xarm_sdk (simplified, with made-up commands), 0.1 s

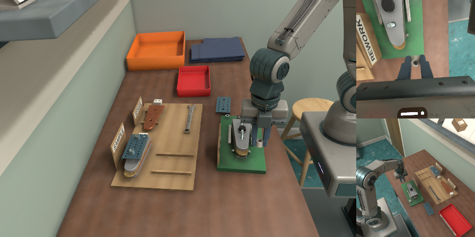R 388 202 99, 1 0 -100, -100 9 -1, 18. Base. Camera 525 822 617, 11 -81 -58, -99 -8 -7
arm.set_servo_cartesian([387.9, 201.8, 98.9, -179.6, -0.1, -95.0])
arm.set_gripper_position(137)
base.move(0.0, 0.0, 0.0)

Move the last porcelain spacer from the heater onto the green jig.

arm.set_servo_cartesian([385.6, 206.9, 57.8, -179.7, 0.2, -95.0])
arm.set_gripper_position(90)
base.move(0.1, 0.0, 0.0)
